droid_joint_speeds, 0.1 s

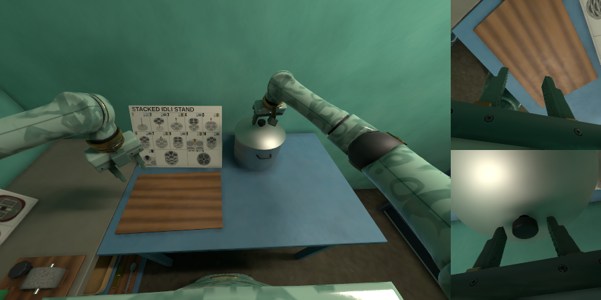R joints 75 22 -61 65 82 -97 59, 663 -180 229, 39 4 -92, -11 99 0, 60. L joints 85 61 -81 120 123 -113 -42, 402 270 244, 1 0 -100, 67 -74 0, 50. Torso joints 387. Base. Head -2 47. Camera 130 -3 624, 68 -2 -73, -3 -100 0

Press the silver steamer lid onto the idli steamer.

[0.14, 0.17, 0.05, 0.42, 0.32, -0.45, 0.37, 0.46, 0.00, -0.01, 0.00, 0.00, 0.00, 0.00, 0.00, 0.54, 0.000, 0.000, 0.000, 0.00, 0.00, 0.00]
